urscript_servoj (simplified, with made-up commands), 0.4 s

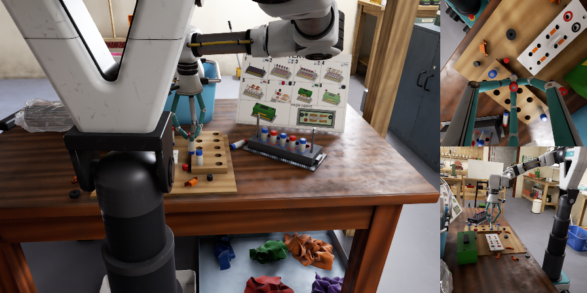R joints 64 27 -89 99 65 -83 55, 533 -36 102, 0 0 -100, 95 32 0, 14, tips 0 -13 199, 11 6 199, -13 8 199. Torso joints 480. Base. Camera -447 -154 596, 88 2 -47, 3 -100 0
servoj([1.1131, 0.4635, -1.5588, 1.7321, 1.1300, -1.4531, 0.9683])
rq_move(234)
set_thumb([0.000, -0.013, 0.199])
set_index([0.011, 0.006, 0.199])
set_middle([-0.013, 0.008, 0.199])
set_torso([0.480])
set_base([0.000, 0.000, 0.0000])

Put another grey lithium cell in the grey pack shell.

servoj([1.1740, 0.6997, -1.5259, 1.8144, 1.2191, -1.4409, 0.7179])
rq_move(236)
set_thumb([0.000, 0.007, 0.192])
set_index([-0.014, -0.008, 0.187])
set_middle([0.013, -0.008, 0.187])
set_torso([0.479])
set_base([0.000, 0.000, 0.0001])
